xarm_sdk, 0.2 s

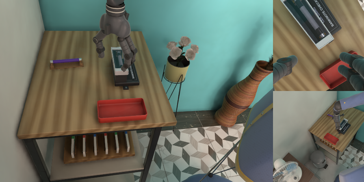R 691 93 152, 0 0 -100, -100 -6 0, 90, tips 0 -57 177, 15 55 178, -15 55 178. Base. Camera 297 619 616, 34 -64 -69, -83 -55 10
arm.set_servo_cartesian([691.4, 93.1, 151.7, 180.0, 0.0, -86.8])
arm.set_gripper_position(501)
arm.move_thumb(0.0, -57.1, 176.5)
arm.move_index(15.2, 55.1, 178.0)
arm.move_middle(-15.2, 55.1, 178.0)
base.move(0.0, 0.0, 0.0)

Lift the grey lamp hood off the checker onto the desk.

arm.set_servo_cartesian([713.0, 51.4, 143.8, 180.1, 0.0, -72.3])
arm.set_gripper_position(503)
arm.move_thumb(0.0, -57.8, 176.7)
arm.move_index(15.2, 55.8, 178.0)
arm.move_middle(-15.2, 55.8, 178.0)
